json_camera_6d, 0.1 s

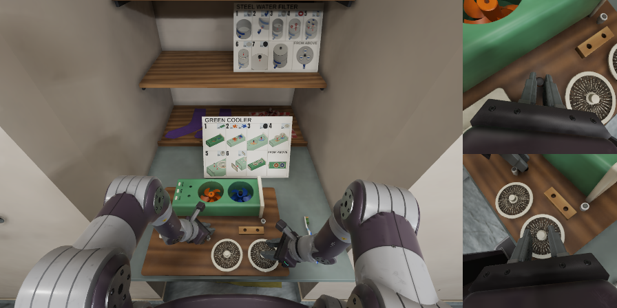R 127 330 730, -54 35 76, 49 -60 63, 34. L -87 296 829, 42 29 86, 71 49 -51, 18. Base. Camera 817, 0 -72 -69
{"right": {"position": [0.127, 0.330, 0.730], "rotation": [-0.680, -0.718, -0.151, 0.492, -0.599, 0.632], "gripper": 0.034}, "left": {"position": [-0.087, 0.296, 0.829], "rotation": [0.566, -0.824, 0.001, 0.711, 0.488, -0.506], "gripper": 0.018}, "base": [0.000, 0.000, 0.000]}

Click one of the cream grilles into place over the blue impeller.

{"right": {"position": [0.127, 0.330, 0.730], "rotation": [-0.680, -0.718, -0.149, 0.493, -0.598, 0.632], "gripper": 0.034}, "left": {"position": [-0.087, 0.286, 0.820], "rotation": [0.565, -0.825, 0.000, 0.712, 0.488, -0.505], "gripper": 0.000}, "base": [0.000, 0.000, 0.000]}
